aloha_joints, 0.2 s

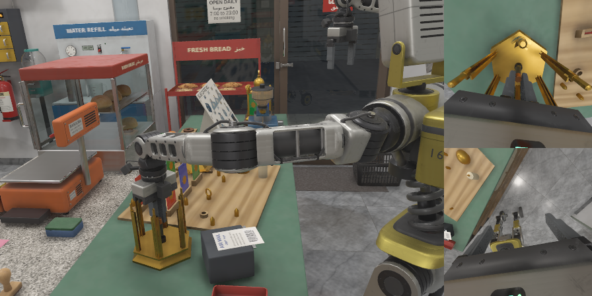R joints 154 37 -126 89 -43 101 -139, 389 -217 416, 0 0 -100, 0 -100 0, 110. L joints 109 73 -121 75 -81 79 10, 434 525 98, 0 0 -100, 18 -98 0, 13. Torso joints 462. Base. Camera -345 942 603, 72 -60 -34, -65 -76 -5
[1.903, 1.276, -2.120, 1.305, -1.416, 1.372, 0.170, 0.12, 2.694, 0.647, -2.197, 1.557, -0.751, 1.768, -2.432, 1.00, 0.462, 0.000, 0.000, 0.000]

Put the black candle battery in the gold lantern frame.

[1.894, 1.275, -2.121, 1.305, -1.415, 1.361, 0.170, 0.00, 2.694, 0.647, -2.197, 1.557, -0.751, 1.768, -2.433, 1.00, 0.462, 0.000, 0.000, 0.000]
